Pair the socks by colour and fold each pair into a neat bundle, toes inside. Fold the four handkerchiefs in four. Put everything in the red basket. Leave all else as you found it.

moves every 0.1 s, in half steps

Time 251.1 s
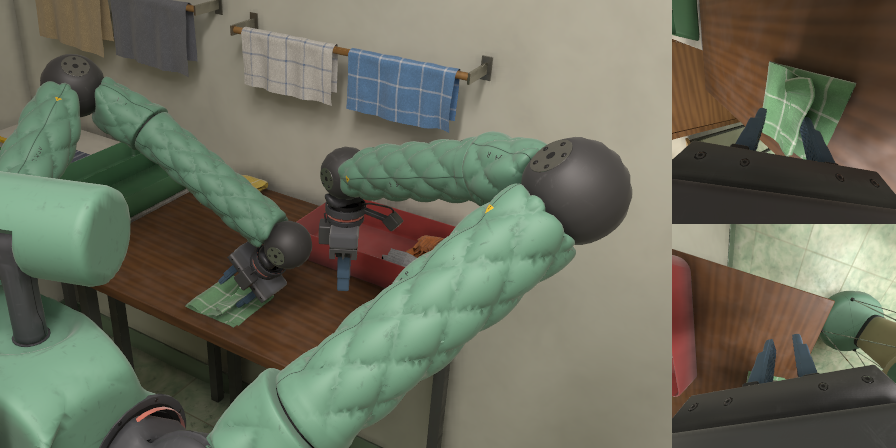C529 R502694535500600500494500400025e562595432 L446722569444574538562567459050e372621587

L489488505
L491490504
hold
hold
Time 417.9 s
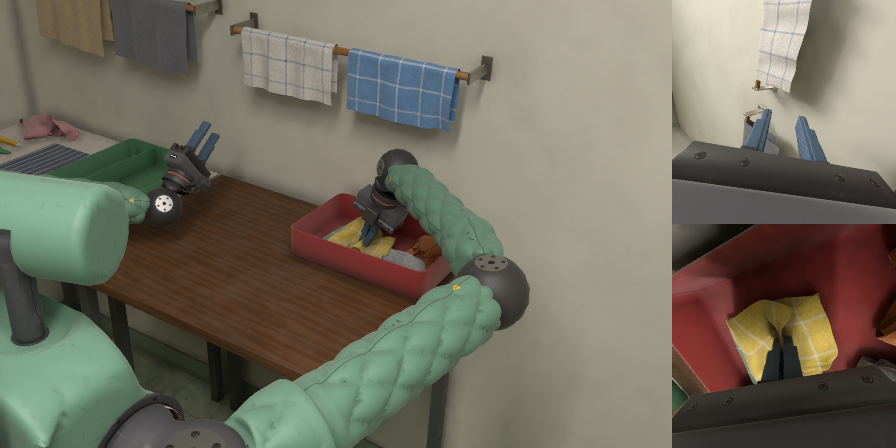C529 R514726626471594519578534447002e558668491 L426670659543442569531582549035e286672579

R500496497
hold
hold
hold
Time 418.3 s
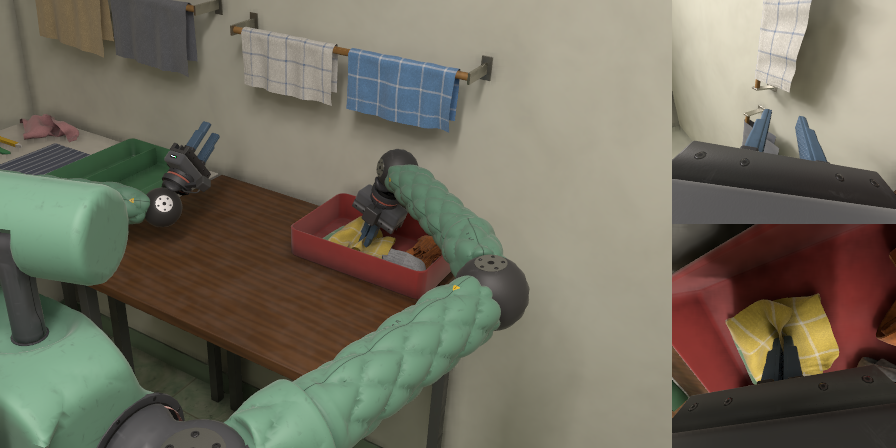C529 R515726626471594519578534447002e558668491 L426670659543442569531582549035e286672579

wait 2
R500498497
R499498496
R498498494
R496498491
R492498489
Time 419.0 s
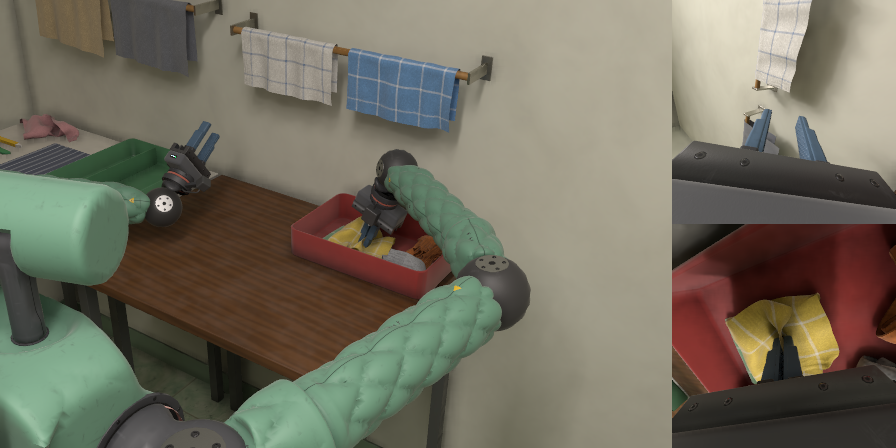C529 R514726625471594519578534447002e558668490 L426670659543442569531582549035e286672579

R491498487
R491498487
R492498486
R492498486
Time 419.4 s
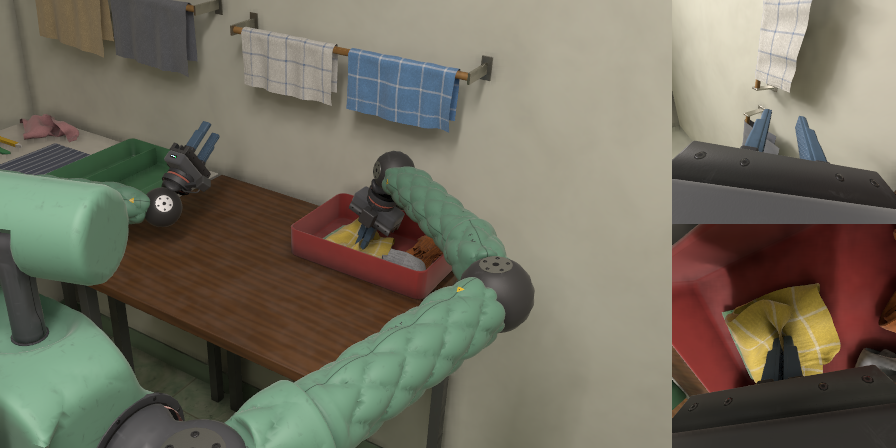C529 R513726623472594519578534447002e559668489 L426670659543442569531582549035e286672579

R492498486
R491498487
R492498489
R495498489
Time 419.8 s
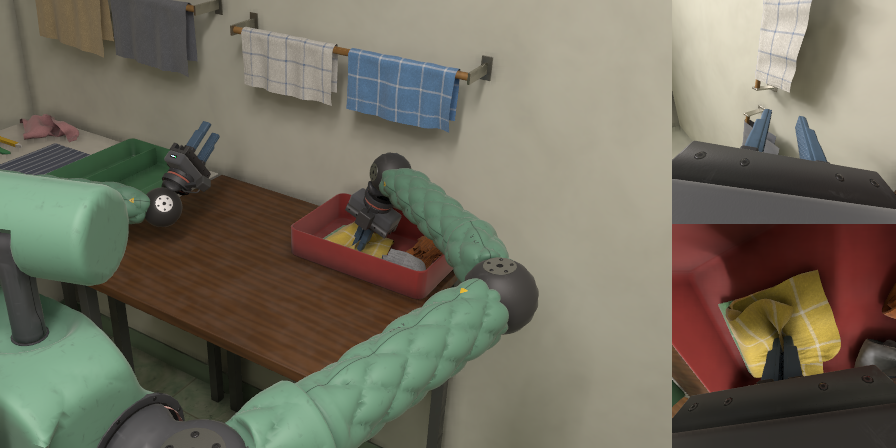C529 R511726621472594519578534447002e560667488 L426670659543442569531582549035e286672579

hold
R499498496
hold
hold
R500498497499500498525
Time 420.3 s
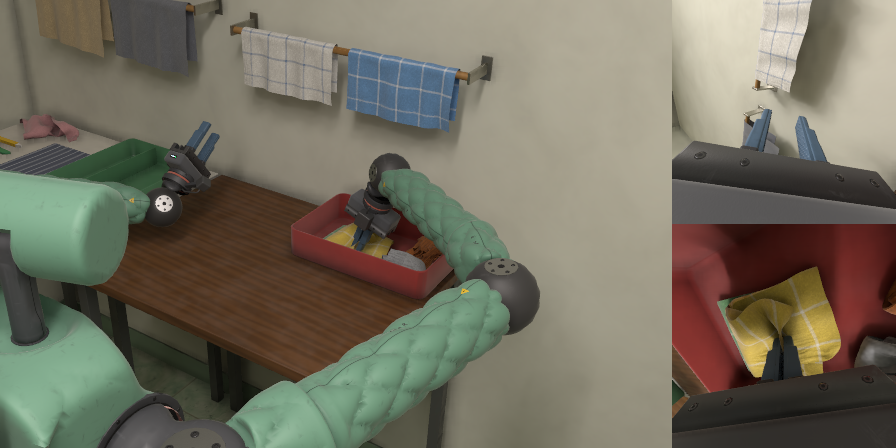C529 R510726620472594519578534447002e561667487 L426670659543442569531582549035e286672579

R504496495496500495500
R505494494494500492500
R507492493493500490500
R507496493493500490500
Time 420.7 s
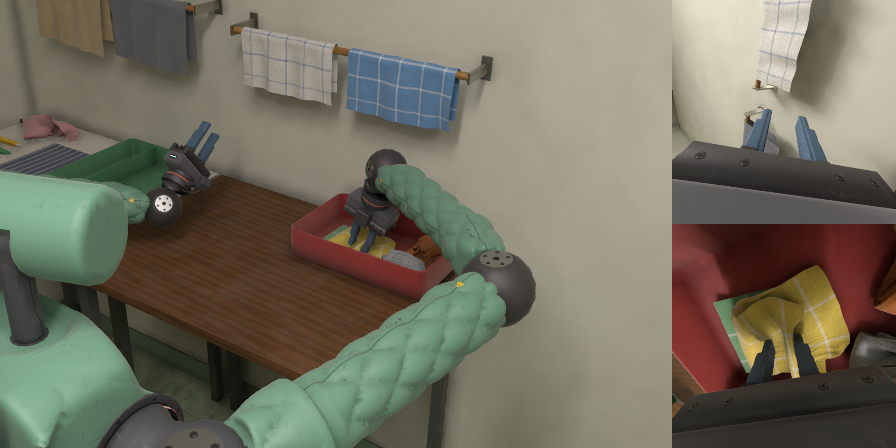C529 R511725620477596515579528446027e559665489 L426670659543442569531582549035e286672579

R507494493493500490500
R507492493493500490500
R507490493495500489500
R507490493495500489500
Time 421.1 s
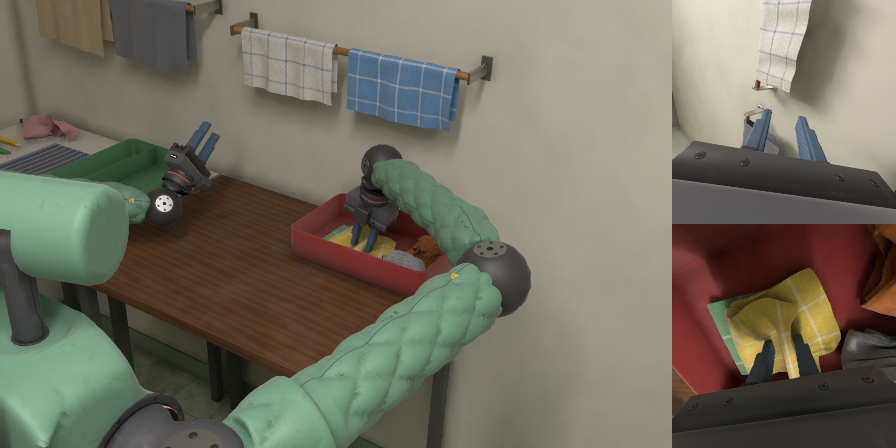C529 R513724619484598511581519445027e557662490 L426670659543442569531582549035e286672579

hold
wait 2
R500496497
hold
R504496495
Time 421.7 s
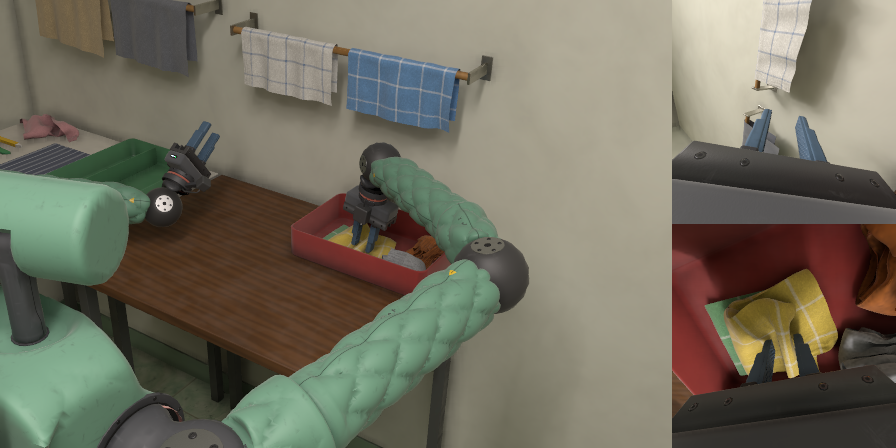C529 R513724619486598510581517445027e557660491 L426670659543442569531582549035e286672579

R509496491499500498500
R513498488
R515498487499500498500
R518498484498500497500
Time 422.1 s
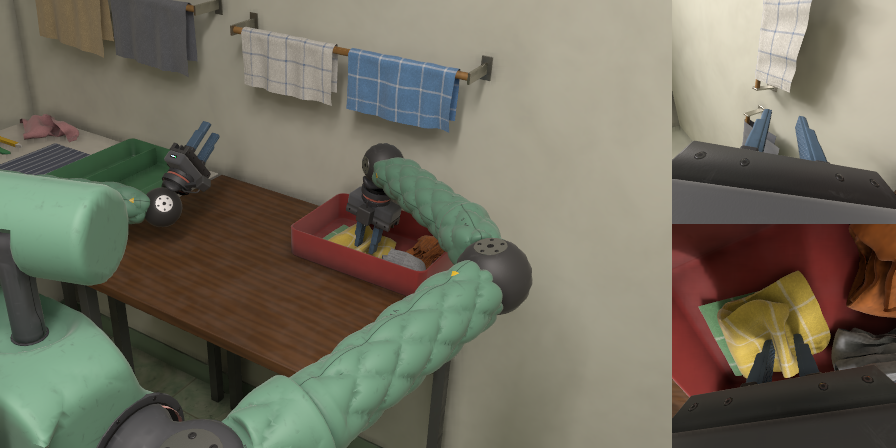C529 R515724617487599509582516445027e558660490 L426670659543442569531582549035e286672579

R519496486
R519496486498500497500
R518496484498500497500
R518494484498500497500
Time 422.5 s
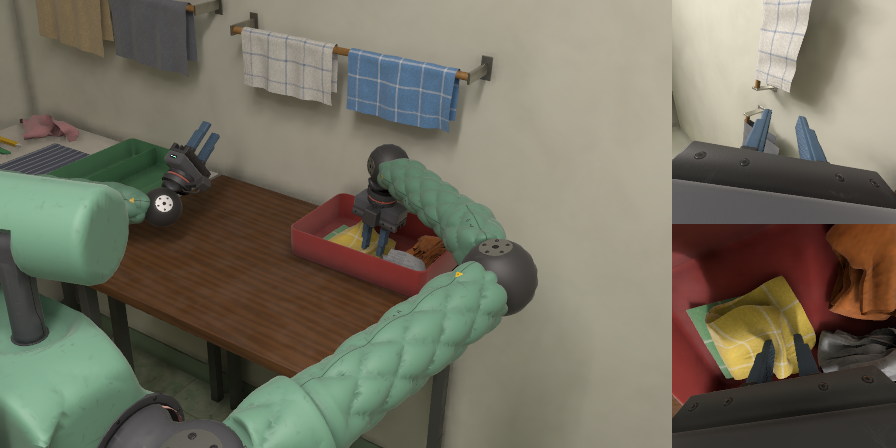C529 R519724614489599507582513444027e559659488 L426670659543442569531582549035e286672579

R519490486498500497500
R516484488498500497500
R512478489496500495500
R507468490496500495500
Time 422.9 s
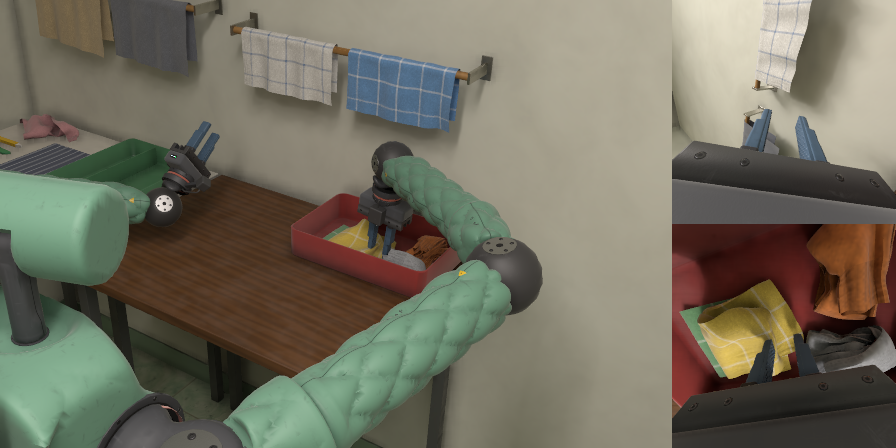C529 R522722612491599506582511444027e560657486 L426670659543442569531582549035e286672579

R505456489498500494500
R501446492498500494500e482474513
R497444492495500494500e477474516
R486442495495500494500e472474523
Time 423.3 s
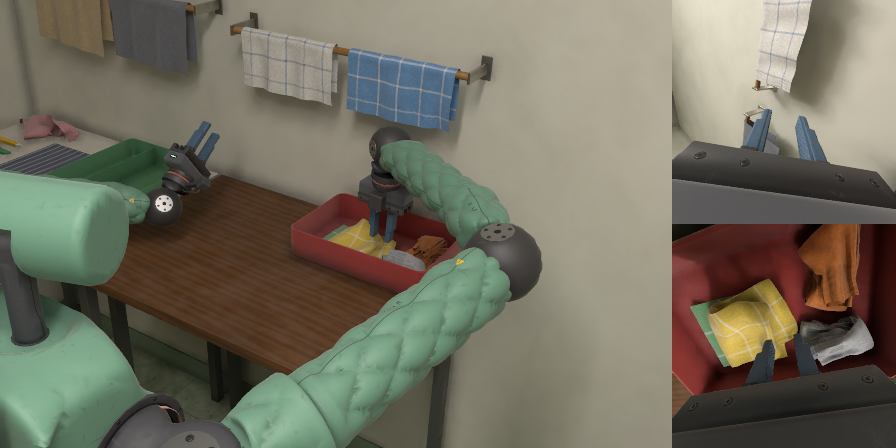C529 R523712611496600503583505444027e559651486 L426670659543442569531582549035e286672579

R481442494495500494500e470474524
R480450497496500495500
R485462496498500497500
R492480496
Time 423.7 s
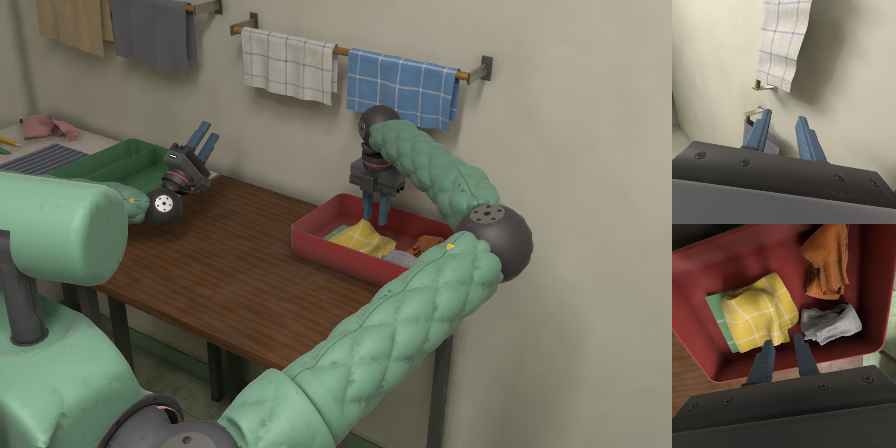C529 R519702611499600500583501444027e555644488 L426670659543442569531582549035e286672579

R498490497
hold
hold
R500498497500508500522
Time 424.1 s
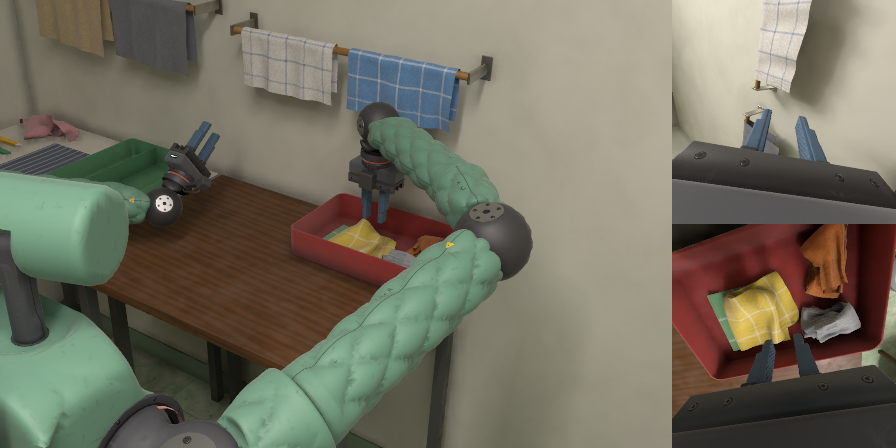C529 R519701611500600500583500444027e555644488 L426670659543442569531582549035e286672579

R500498497500514500500
R503500498500522500500
R503502498500530500500
R506502498500532500500
